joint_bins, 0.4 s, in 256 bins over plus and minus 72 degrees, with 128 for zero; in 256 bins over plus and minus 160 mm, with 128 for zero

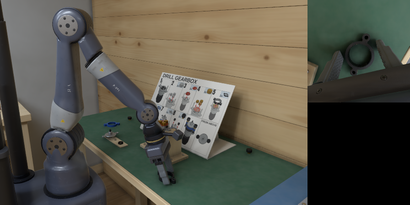R joints 40 15 121 -7 26 -163, 316 -231 17, 19 -24 -95, -77 -63 0, 65. Torso joints 378. Base. Camera -193 -830 492, 58 77 -28, 80 -60 -1

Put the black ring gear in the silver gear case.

128 128 128 127 128 129 95 128 128 128 128
